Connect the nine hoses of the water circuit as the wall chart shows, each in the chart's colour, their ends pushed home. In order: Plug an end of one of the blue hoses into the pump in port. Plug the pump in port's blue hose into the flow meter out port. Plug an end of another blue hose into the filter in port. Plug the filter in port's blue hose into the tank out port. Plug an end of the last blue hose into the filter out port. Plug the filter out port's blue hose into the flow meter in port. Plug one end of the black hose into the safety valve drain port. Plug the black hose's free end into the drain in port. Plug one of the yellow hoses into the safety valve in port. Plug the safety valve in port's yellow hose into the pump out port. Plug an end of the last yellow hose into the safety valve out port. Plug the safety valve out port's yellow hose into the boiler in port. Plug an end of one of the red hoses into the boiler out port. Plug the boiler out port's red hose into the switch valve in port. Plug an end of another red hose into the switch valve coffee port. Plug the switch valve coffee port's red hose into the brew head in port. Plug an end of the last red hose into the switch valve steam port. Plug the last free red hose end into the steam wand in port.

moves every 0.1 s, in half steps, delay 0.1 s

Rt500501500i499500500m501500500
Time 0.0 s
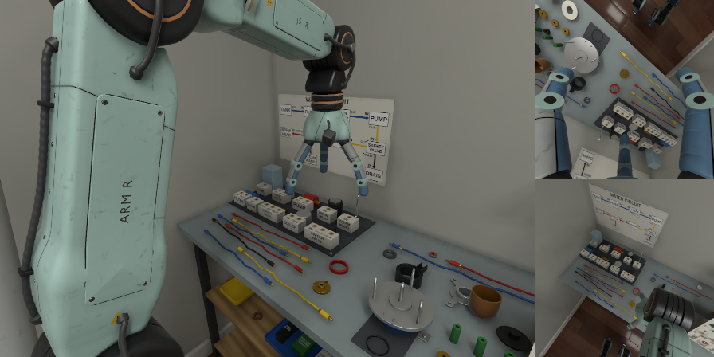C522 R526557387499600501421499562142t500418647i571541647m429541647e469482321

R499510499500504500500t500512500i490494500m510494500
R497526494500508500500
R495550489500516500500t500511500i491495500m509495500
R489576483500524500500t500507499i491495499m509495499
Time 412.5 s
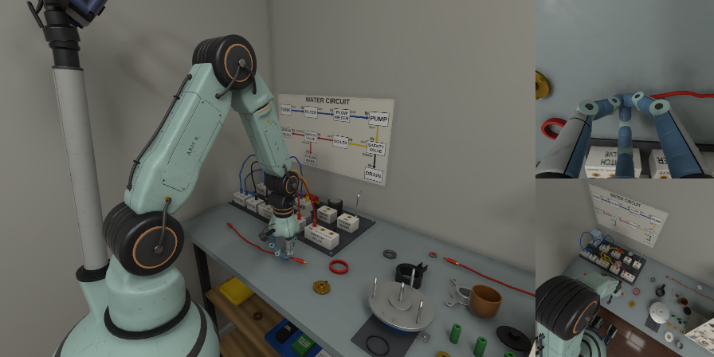C522 R505637432500600500471500596000t500493647i506501645m491506647e476497403

R500462500
R500480500
hold
hold
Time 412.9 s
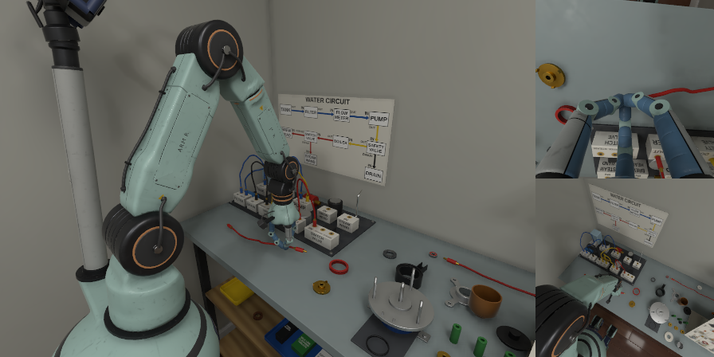C522 R505628432500600500471500596000t500493647i506501645m491506647e471492399

hold
R514494508500498500500
R533486520
R556476538500496500500
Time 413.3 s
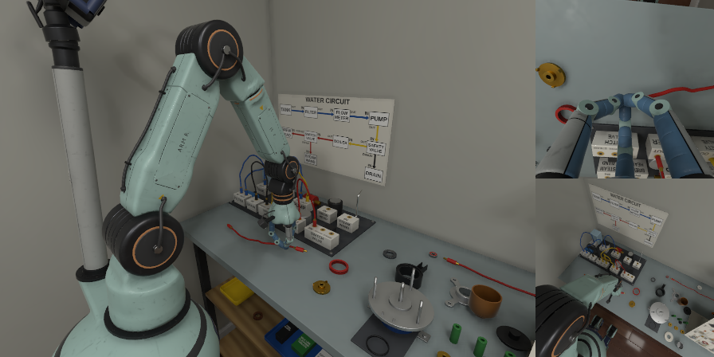C522 R506628432500600500471500596000t500493647i506501645m491506647e471492399

R577470551500496500500
R589466558500494500500
R592464561500494500500
R589476548500494500500
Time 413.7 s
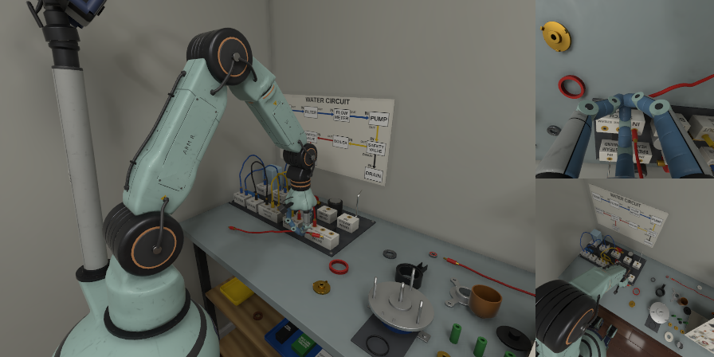C522 R522621442500600500467500595000t500493647i506501645m491506647e476496402

R584494532
R574520509501498498500
R566540490
R549548482
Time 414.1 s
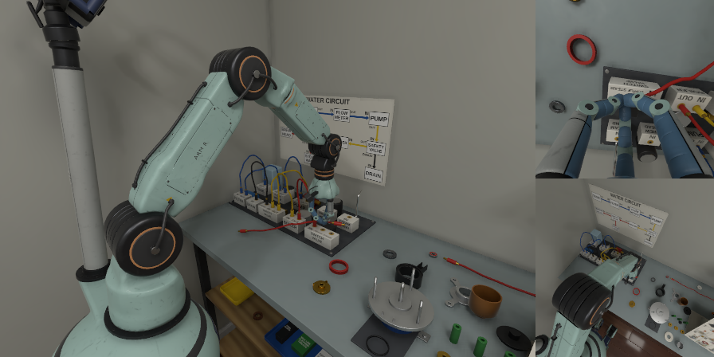C522 R540620449499600500464500593000t500493647i506501645m491506647e485504406

R535546484
R520534490
R509522495t500521487i476489482m528483479
Rt500514490i484493488m520488485
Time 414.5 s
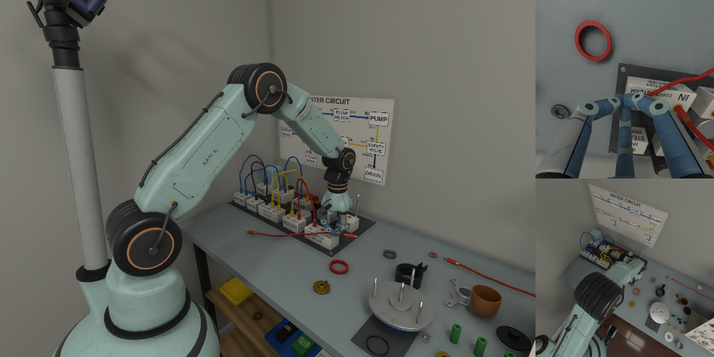C522 R548629446500600500464500593000t500493647i506501645m491506647e493511407

Rt500499497i499502497m505496495
R500500500t500488499i510508501m494503499
Rt500487500i512510502m492504500
Rt500487502i513512504m491504501
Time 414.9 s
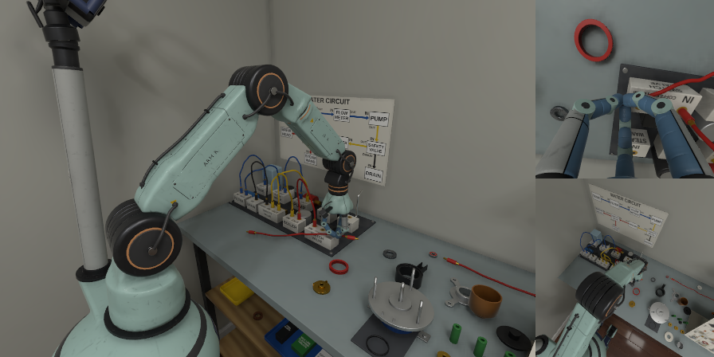C522 R548631446500600500464500593004t500490645i507501643m490507646e493512408

Rt500495501i507506502m495502501
Ri502501500
R500496500t500502500i499499500
R500478500m501500500
